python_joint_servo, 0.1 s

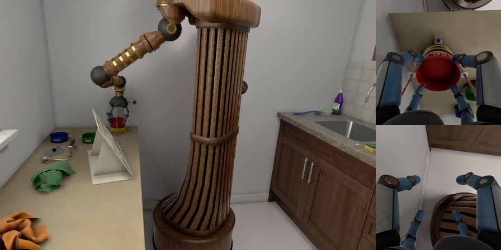R joints -55 -41 5 96 4 -90 -48, 39 -340 651, -37 -42 -83, -20 90 -37, 126, tips 0 -73 179, 73 0 179, 0 73 179, -73 0 179. L joints 46 56 -107 99 49 -84 60, 602 156 891, 5 7 -100, -100 3 -5, 104, tips 0 61 178, 62 0 178, 1 -62 178, -62 0 178. Torso joints 541. Base. Camera -817 1411 1447, 52 -80 -30, -83 -55 5
right.servo_j([-0.953, -0.715, 0.084, 1.677, 0.064, -1.562, -0.843])
right.gripper.move(0.126)
right.move_thumb(0.000, -0.073, 0.179)
right.move_index(0.073, 0.000, 0.179)
right.move_middle(0.000, 0.073, 0.179)
right.move_ring(-0.073, 0.000, 0.179)
left.servo_j([0.799, 0.978, -1.864, 1.729, 0.851, -1.464, 1.055])
left.gripper.move(0.104)
left.move_thumb(0.000, 0.061, 0.178)
left.move_index(0.062, 0.000, 0.178)
left.move_middle(0.001, -0.062, 0.178)
left.move_ring(-0.062, 0.000, 0.178)
torso.move(0.541)
base.move(0.000, 0.000, 0.000)

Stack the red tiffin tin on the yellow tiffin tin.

right.move_index(0.072, 0.000, 0.179)
left.servo_j([0.797, 0.967, -1.873, 1.711, 0.839, -1.446, 1.050])
left.gripper.move(0.088)
left.move_thumb(0.000, 0.045, 0.174)
left.move_index(0.037, -0.001, 0.172)
left.move_middle(-0.001, -0.036, 0.172)
left.move_ring(-0.036, -0.002, 0.172)
